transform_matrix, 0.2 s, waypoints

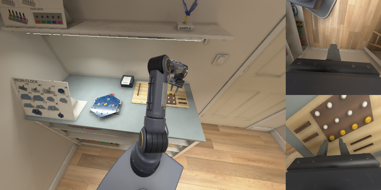R 146 -707 73, 0 1 -100, 99 10 0, 33. L 171 379 252, 1 0 -100, -48 88 0, 0. Base. Head -54 49. Camera 17 -65 686, 39 -53 -75, -81 -59 0
right matrix: -0.103 0.995 -0.002 0.146 0.995 0.103 0.009 -0.707 0.009 -0.001 -1.000 0.073; gripper: 0.033
left matrix: -0.877 -0.480 0.007 0.171 -0.480 0.877 -0.001 0.379 -0.006 -0.005 -1.000 0.252; gripper: 0.000
base: 0.000 0.000 0.000
head: -0.937 0.847

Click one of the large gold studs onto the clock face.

right matrix: -0.108 0.994 -0.002 0.142 0.994 0.108 0.003 -0.710 0.003 -0.001 -1.000 0.073
left matrix: -0.885 -0.466 0.010 0.171 -0.466 0.885 -0.002 0.379 -0.008 -0.006 -1.000 0.252
head: -0.935 0.847
